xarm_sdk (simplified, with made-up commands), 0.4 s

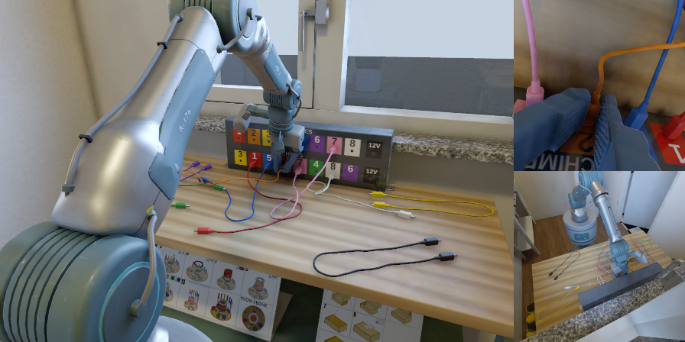R 711 282 41, 24 23 -94, -31 94 15, 11. Base. Camera -60 -317 460, 68 61 -40, 66 -75 -3
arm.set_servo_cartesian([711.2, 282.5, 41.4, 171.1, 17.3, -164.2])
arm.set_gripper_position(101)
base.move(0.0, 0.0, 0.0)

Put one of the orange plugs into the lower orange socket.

arm.set_servo_cartesian([710.0, 281.3, 42.5, 171.3, 18.0, -164.6])
arm.set_gripper_position(197)
base.move(0.0, -0.1, 0.0)
